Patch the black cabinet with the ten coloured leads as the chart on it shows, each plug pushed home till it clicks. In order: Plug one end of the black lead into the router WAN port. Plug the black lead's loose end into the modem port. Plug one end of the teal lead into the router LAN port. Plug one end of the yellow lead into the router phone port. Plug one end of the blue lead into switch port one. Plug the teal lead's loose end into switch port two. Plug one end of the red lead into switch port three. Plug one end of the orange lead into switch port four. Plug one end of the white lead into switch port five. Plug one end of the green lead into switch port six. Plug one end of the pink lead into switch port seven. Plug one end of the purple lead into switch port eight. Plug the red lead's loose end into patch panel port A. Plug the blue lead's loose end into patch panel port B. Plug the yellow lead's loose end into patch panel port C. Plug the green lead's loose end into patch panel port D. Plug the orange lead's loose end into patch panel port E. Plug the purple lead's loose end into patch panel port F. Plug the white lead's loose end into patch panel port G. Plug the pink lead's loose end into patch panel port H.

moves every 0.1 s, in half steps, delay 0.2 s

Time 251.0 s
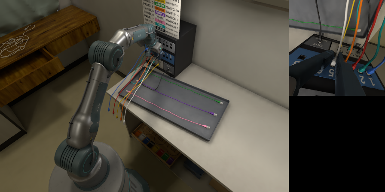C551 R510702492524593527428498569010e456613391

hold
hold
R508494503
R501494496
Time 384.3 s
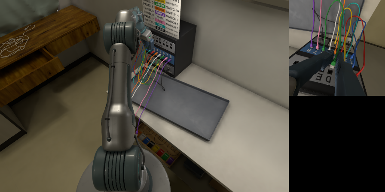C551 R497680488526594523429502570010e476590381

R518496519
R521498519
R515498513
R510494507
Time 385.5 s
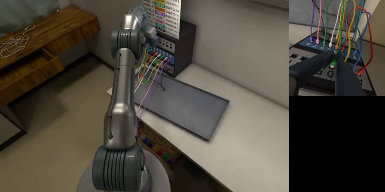C551 R503679494526594523429502570010e479599386

R510496507
R513496510
R514496511
hold
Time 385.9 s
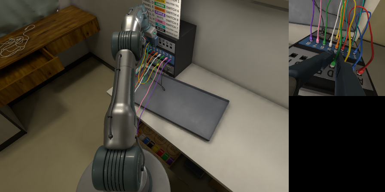C551 R503680495526594523429503571010e479601386

hold
hold
R513494510
R515494513
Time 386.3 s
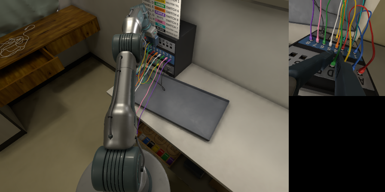C551 R504680496526594523429503571010e480604387

R515494513
R513494510
R506494503
R499494496
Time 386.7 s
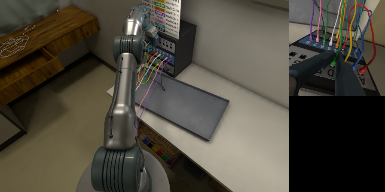C551 R504680496526594522429503571010e480607388

R497494494
hold
hold
R500494494501500499510
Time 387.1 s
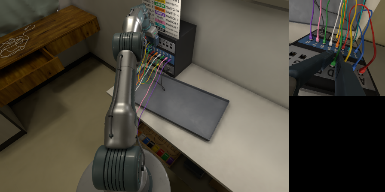C551 R504680496526594523429503570010e480603387

R500494494501500499506
hold
hold
R499494496
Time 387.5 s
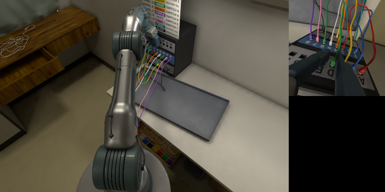C551 R504680496527593524429503570016e480602386

R494486494
R490472490
R486450486
R481438477499500501514
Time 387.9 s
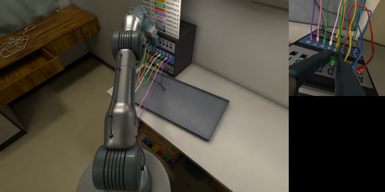C551 R504678496527593524429503570016e479601386

R463460453490496498500
R445494426482490495500
R437518411476484492500
R440522409475480490500
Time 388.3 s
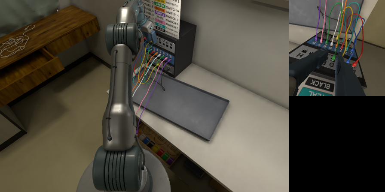C551 R497670489527594520427506568030e477592382

R442528408474478487500
R443528408475478486500
R444530410475474483500
R446530411473470481500
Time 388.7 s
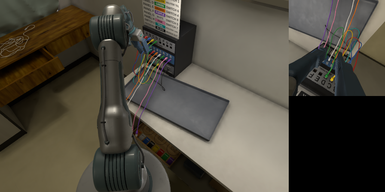C551 R484675471533594508419523554030e469581376

R448532409475466479500
R452532409474462478500
R457532413473458475500
R460532419474454473500
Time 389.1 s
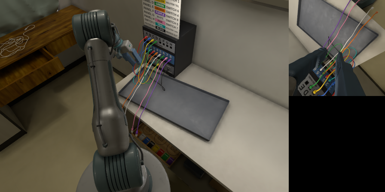C551 R473682452546589501415544529030e459575371

R462530422474452473500
R464530425475452473500
R466528428476452474500
R468528432476452474500
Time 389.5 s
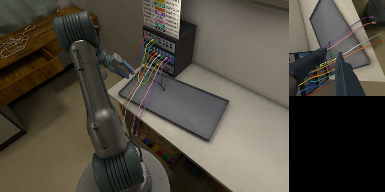C551 R464689435562578504422562490030e448573367

R468528437475450475500
R467528440477450475500
R470528443477450477500
R472528448476450478500
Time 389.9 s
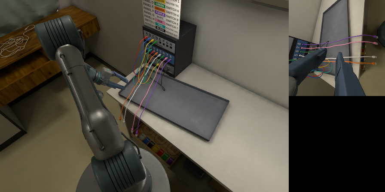C551 R457696422572567516446570453030e437573363

R475530452477450477500
R476532457478450477500
R477534461477450478500
R478534464476450478500
